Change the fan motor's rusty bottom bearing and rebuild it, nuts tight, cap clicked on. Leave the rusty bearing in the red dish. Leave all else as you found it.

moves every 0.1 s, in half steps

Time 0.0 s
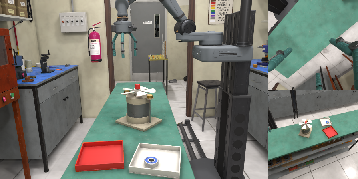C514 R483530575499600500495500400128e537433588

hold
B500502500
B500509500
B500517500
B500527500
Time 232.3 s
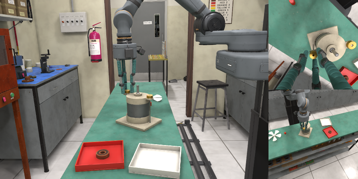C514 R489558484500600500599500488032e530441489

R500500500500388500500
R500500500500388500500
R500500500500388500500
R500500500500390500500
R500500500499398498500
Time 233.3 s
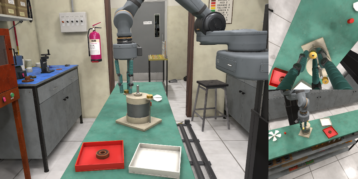C514 R489557484500600500535500594032e530442489

hold
hold
hold
hold
R500500500
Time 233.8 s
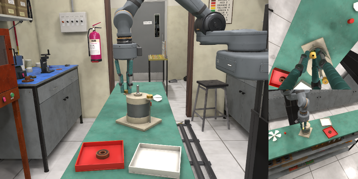C514 R489558484500600500535500594024e530442490

R500500500500500500495
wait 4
R500500500500536500500e504506505
R500500500500574500500
R500500500500598500500
R500500500500608500500
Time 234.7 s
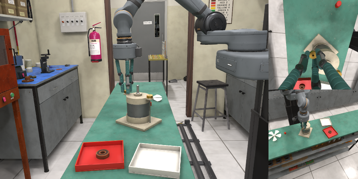C514 R489558484500600500579500561024e531443490

R500500500501612502500
R498500501502612499500
R498500501502614499500
R498500501503614501500
R498500501503614501500
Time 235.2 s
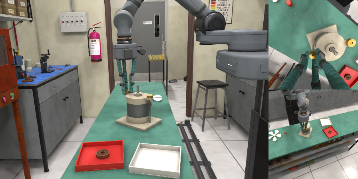C514 R489558484500600500593500463024e530442489

R498500501502612499500
R499500503500614500500
R499500503503612501500
R499500503502614499500
R499500503502614499500
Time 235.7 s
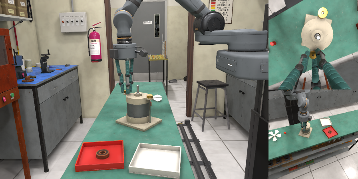C514 R489558484500600500514500401024e529441489

R499500503503612501500
R501500502503614501500
R501500502502614499500
R501500502502614499500e500500500
R501500502502612499500
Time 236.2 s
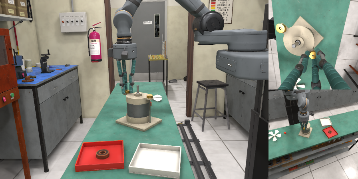C514 R489558484500600499422500438024e528440488

R501500502502612499500
R501498502502614499500
R501498502502614499500
R501498502502614499500
R501498502502614499500
